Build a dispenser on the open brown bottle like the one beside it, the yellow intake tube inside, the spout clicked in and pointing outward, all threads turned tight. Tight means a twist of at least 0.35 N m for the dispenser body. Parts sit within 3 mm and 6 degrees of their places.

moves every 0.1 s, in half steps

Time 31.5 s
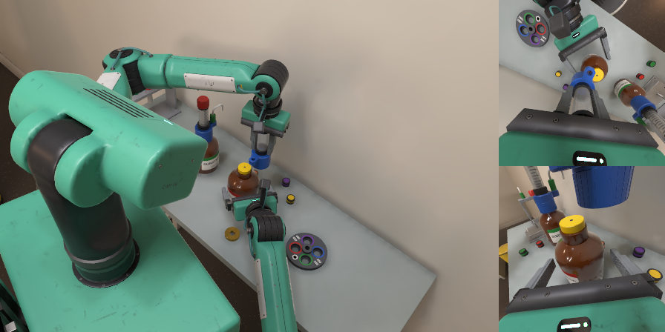C547 R507729443477536590597499524110e529732303 L515691444499600500410499544035e430654470

R494508525 L485496507
R494506518
R496502509 L500496497502500501500
hold
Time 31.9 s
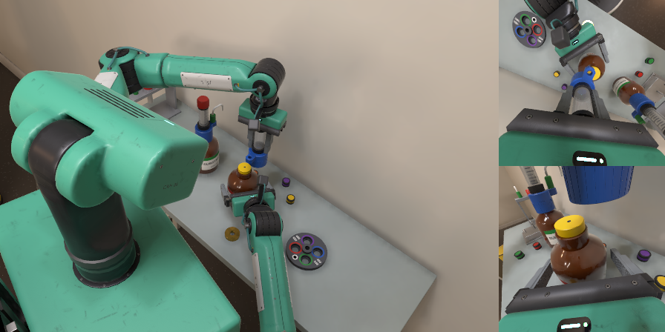C547 R506730447478536591597499524110e527731306 L514691445499600500411499546035e427653470

hold
R500498497502500501460
R500498497502500501460
R500498497500500500460
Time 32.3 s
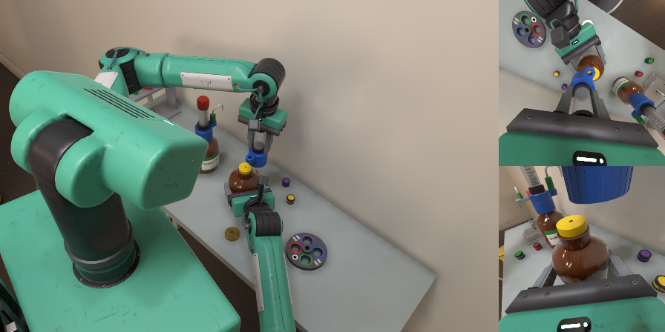C547 R506730447477536591597500524089e527731306 L514691445499600500411499546035e427653470

R500498497500500500490
R500498497500500500490
R500498497500500500490
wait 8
L501496496
hold
hold
hold
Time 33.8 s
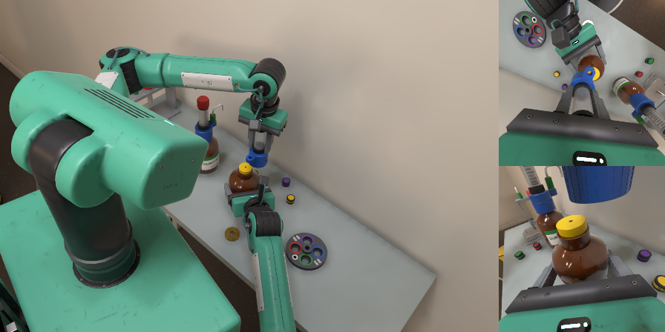C547 R506730447477535591597500524089e528731306 L515691445499600500411499546035e428653470

L486500495
L472504491500498500500
L462508492498496499500
L462514492500496500500
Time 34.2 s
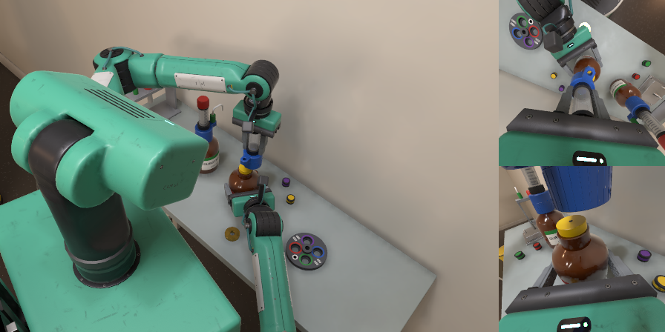C547 R506730447477535591597500524089e528731306 L510692444499600500410499544035e422654470

L475520494500498500500
L491524496
L498526496
L500524497
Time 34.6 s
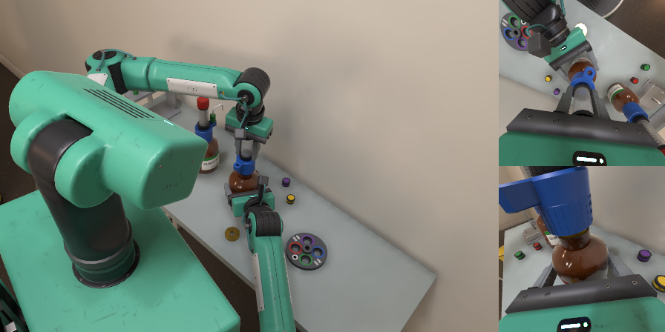C547 R506730447477535591597500524089e528731306 L506698443499600500410499544035e419655470

L500518497
L500514497
L500510497
L500502497
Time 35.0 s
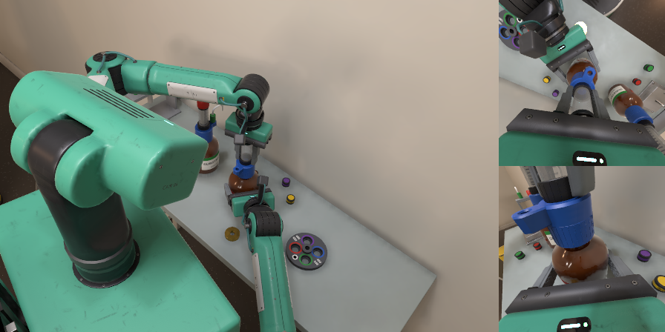C547 R506730447477536591597500524089e528731306 L507701444499600500410499544035e418657470

hold
hold
L498500496501544498500
L498500496501586498500
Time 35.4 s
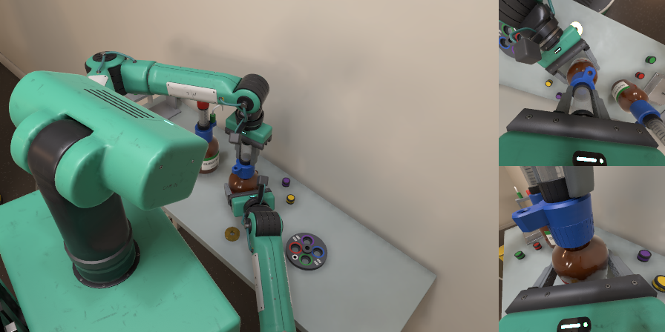C547 R506730447477536591597499524089e527731306 L507701443500600500421500561034e418657470

L498498496500604500500e502490501
L500498497502608501500
L500498497502608501500
L497498498502600501500
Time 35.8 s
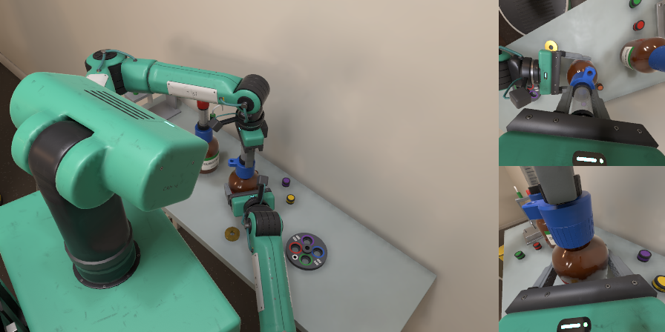C547 R506730447477536591597500524089e528732307 L507701443500600500486500599034e418655470

L497498498500564500500
L497498500502524501512
hold
L500498497
hold
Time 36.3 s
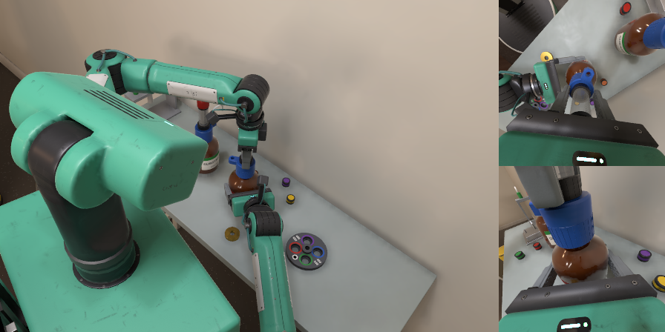C547 R506730447477536591597500524089e528731307 L506701443499600500505500600046e418655470

L500498497500494500500
L500498497500458500500
L500496497501418498500
L500496497501398498500
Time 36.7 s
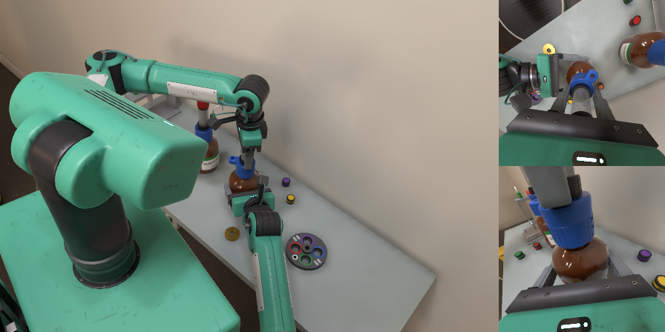C547 R506730447477536591597500524089e528731307 L507701443499600500475499597046e418656470

L500498497498394499500
L500498497498394499500e500498500
L500498497500396500500
L500498497500394500500
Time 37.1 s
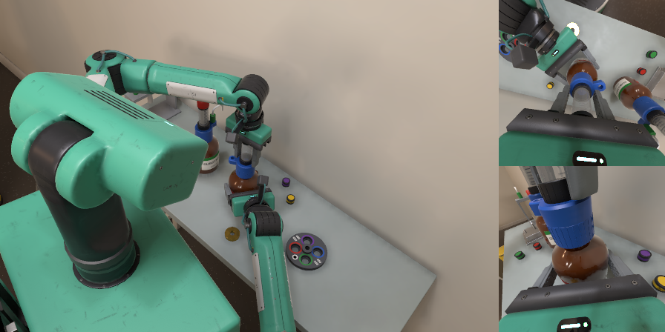C547 R506730447477536591597500524089e528732307 L507701443500600500420500560046e418656470

L500498497500394500500
L500498497500394500500
L500498497500396500500
L500498497500396500500
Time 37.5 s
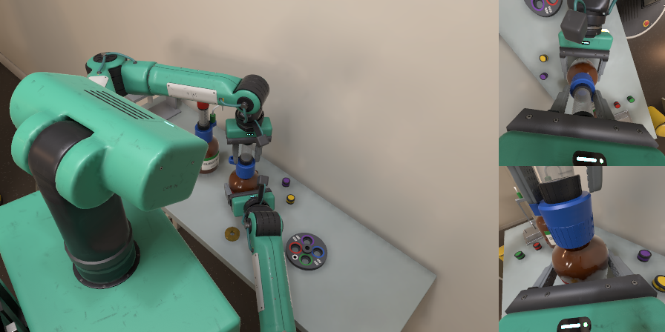C547 R506730447477536591597500524089e528732307 L507701443499600500403499478046e418657470

L500498497500394500500e500500500
L500498497500394500500
L500498497500394500500
L500498497500396500500
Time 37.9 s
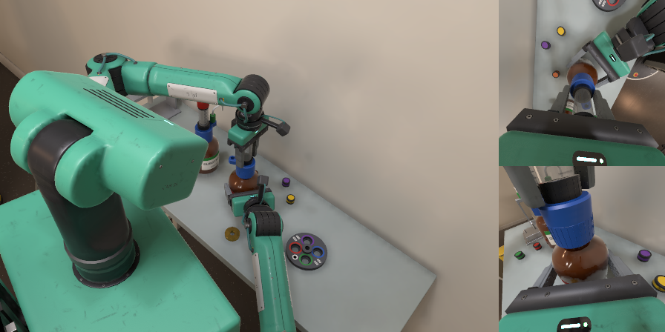C547 R506730447477536591597500524089e528731306 L507701443499600500446500416046e419658470

L500498497500394500500
L500498497501394498500
L500496497501396498500e500500500
L500496497500394500500
